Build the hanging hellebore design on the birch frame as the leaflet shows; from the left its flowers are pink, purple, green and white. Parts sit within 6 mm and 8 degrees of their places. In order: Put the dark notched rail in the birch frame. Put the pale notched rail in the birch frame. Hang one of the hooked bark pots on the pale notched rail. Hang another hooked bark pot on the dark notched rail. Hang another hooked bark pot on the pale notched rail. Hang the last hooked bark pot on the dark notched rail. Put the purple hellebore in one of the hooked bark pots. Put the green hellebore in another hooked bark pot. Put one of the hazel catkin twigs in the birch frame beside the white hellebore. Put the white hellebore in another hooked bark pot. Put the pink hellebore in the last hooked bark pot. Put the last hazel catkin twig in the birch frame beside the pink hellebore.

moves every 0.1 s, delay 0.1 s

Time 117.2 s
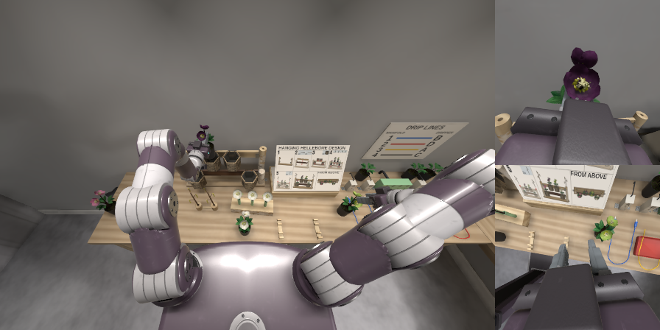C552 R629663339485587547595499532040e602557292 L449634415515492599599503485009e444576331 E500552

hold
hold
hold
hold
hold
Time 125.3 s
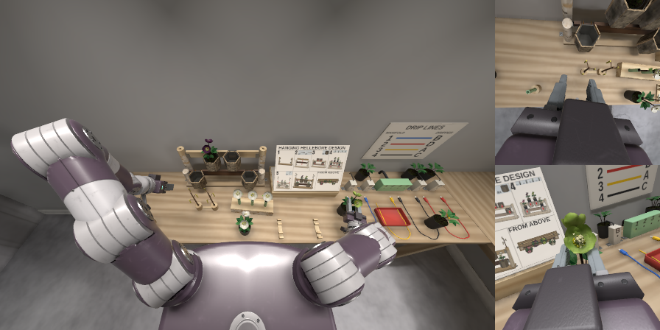C552 R651711360530499595595502470034e610647293 L408664355508587549599500485040e421550305 E500552

R504499515
R502499507
R501499501
hold
R500498499500500500466
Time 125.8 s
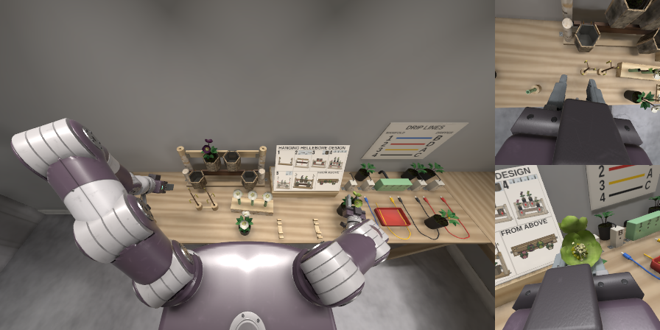C552 R653711366531500595595502469034e608650296 L408664355508587549599500485040e421550305 E500552

hold
hold
R499499499
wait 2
R499489499
R498478499
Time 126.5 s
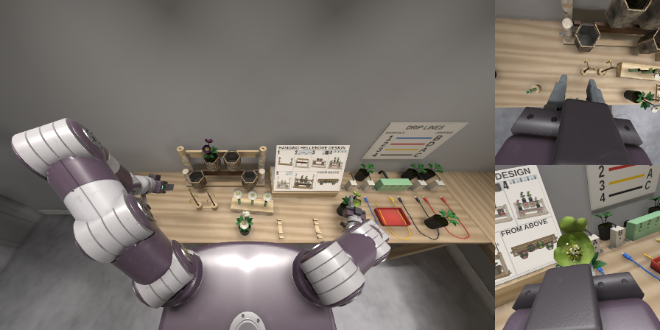C552 R653711366531500595595502469009e608650296 L408664355508587549599500485040e421550305 E500552

R493470501
R484468504
R469470508
R456473511
R449475513502498500500
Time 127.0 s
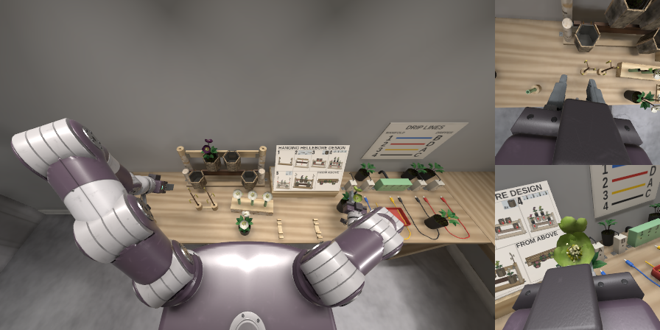C552 R646699367531500595595502469009e611632302 L408663355508587549599500485040e420550305 E500552

R449475514
R449475513
R449475513501498499500
R449475513
R448475513502498500500
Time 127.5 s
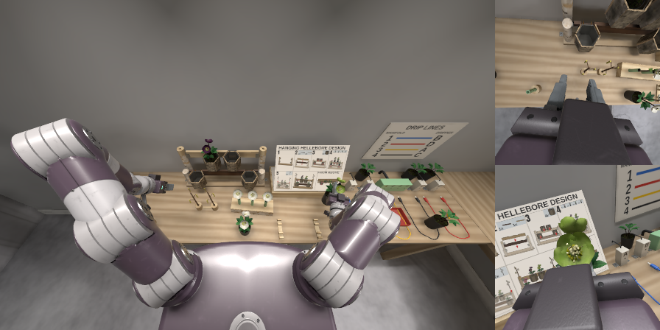C552 R621687374530500595595503470009e601618316 L408664355508587549599500485040e421550304 E500552

R448475514e463481531
R448475514502498499500
R449475514
R450476513502498500500
R450475513
